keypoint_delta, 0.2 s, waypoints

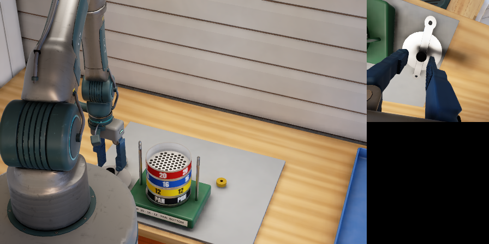R -200 1122 1317, 0 100 0, -93 0 38, 44. Base. Camera 1203, 1 60 80, 100 -2 0

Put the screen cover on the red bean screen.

R501508500500500500500500499 B500500500
